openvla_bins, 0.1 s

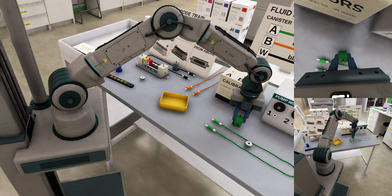R 373 81 878, -3 78 62, 93 25 -27, 27. Base. Camera 637, 4 -78 -62

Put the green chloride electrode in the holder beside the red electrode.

127 122 124 128 129 129 0 128 128 128
